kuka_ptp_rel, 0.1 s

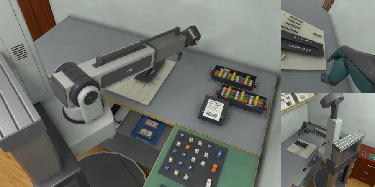R joints -5 82 181 35 -77 -87, 698 160 91, 1 -4 -100, 8 100 -4, 24, tips 15 18 122, 15 79 123, 7 37 87, -9 31 79, -18 33 71. Torso joints 692. Base. Camera -142 -660 1030, 40 55 -73, 80 -60 -2

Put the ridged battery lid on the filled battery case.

PTP_REL {A1 -1.62, A2 -0.32, A3 -9.5, A4 -0.19, A5 -1.84, A6 -3.59}
GRIP(24.1)
